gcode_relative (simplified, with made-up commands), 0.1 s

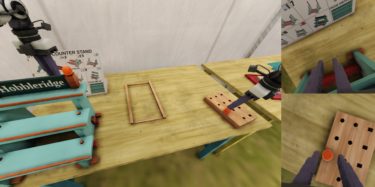R 536 -485 104, 17 12 -98, 55 -84 0, 48. L 551 440 249, 0 1 -100, -4 -100 -1, 23. Base. Head 3 43. Camera 152 4 531, 72 4 -69, 5 -100 0

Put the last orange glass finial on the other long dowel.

T1 G91 G1 X-0.1 Y-0.1 Z-7.3
